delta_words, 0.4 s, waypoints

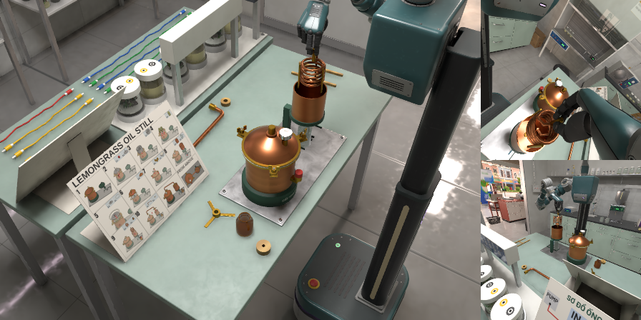R 217 841 1252, 1 100 0, -41 0 -91, 2, tips 15 37 124, 23 54 125, 6 55 125, -10 43 56, -22 42 50. Base. Camera 1250, -1 73 69, 100 1 0

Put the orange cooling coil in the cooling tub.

R left 2 down 67 close 2t501514495i498493497m500492496r500500500l501499501
